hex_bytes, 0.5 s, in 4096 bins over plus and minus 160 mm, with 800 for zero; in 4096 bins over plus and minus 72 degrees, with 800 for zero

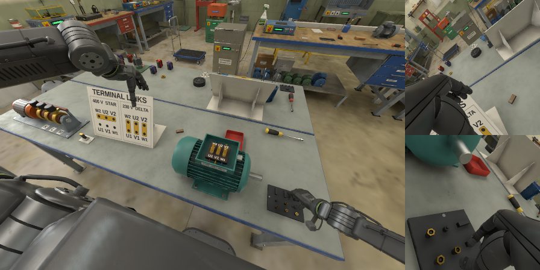R 383 635 155, 0 100 0, -19 0 98, 8, tips 12 24 104, 13 54 105, 6 36 62, -8 34 55, -18 33 49. L -220 274 413, 0 100 0, -12 0 -99, 81, tips 13 10 103, 18 -89 104, 3 -90 105, -11 -90 102, -24 -88 86. Base. Camera 678, 0 77 64, 100 0 0

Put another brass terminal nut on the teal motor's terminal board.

8668188B7800800800E5D800800800800800800800800800800800800800800800800800800800800800000800800800800800800800800800800800800800800800800800800
